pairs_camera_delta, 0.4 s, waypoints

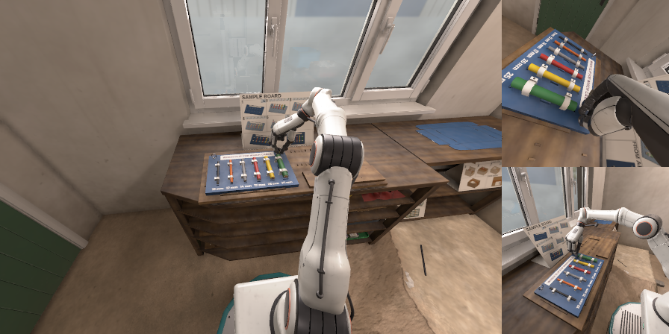R 157 -84 866, 1 75 67, -100 -4 6, 0, tips 22 63 175, 30 84 178, 5 78 175, -14 57 94, -30 56 85. Base. Head -7 42. Camera 578, 0 -74 -67

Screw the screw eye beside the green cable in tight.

position x=-4 y=-1 z=-1 rotation rx=+0.1 ry=+9.8 rz=+8.8 thumb thumb_x=+3 thumb_y=+14 thumb_z=-6 index index_x=+1 index_y=+1 index_z=+0 middle middle_x=+1 middle_y=-7 middle_z=-3 ring ring_x=+0 ring_y=+0 ring_z=+0 little little_x=+1 little_y=+0 little_z=+0 | base forward=+0 left=+0 turn_left=+0.0 | head pan=+0.0 tilt=-0.1
